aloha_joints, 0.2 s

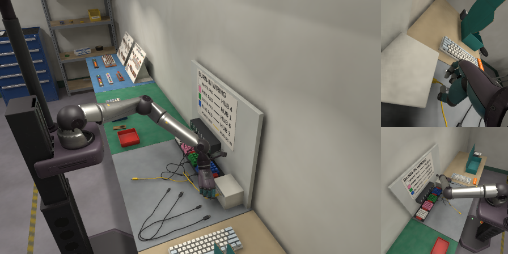R joints -20 101 -68 69 54 47 72, 573 -252 856, 0 0 -100, -21 -98 0, 11, tips 17 28 106, 18 65 108, 6 43 74, -10 41 65, -22 40 59. Torso joints 855. Base. Camera 150 -1076 1838, 31 78 -54, 92 -38 -2
[-0.341, 1.755, -1.192, 1.210, 0.945, 0.822, 1.249, 0.11, 0.017, 0.028, 0.106, 0.018, 0.065, 0.108, 0.006, 0.043, 0.074, -0.010, 0.041, 0.065, -0.022, 0.040, 0.059, 0.855, 0.000, 0.000, 0.000]

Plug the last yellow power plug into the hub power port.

[-0.470, 1.660, -1.118, 1.469, 0.987, 0.674, 1.085, 0.11, 0.017, 0.029, 0.106, 0.017, 0.065, 0.108, 0.006, 0.044, 0.075, -0.010, 0.040, 0.066, -0.022, 0.040, 0.059, 0.855, 0.000, 0.000, 0.000]
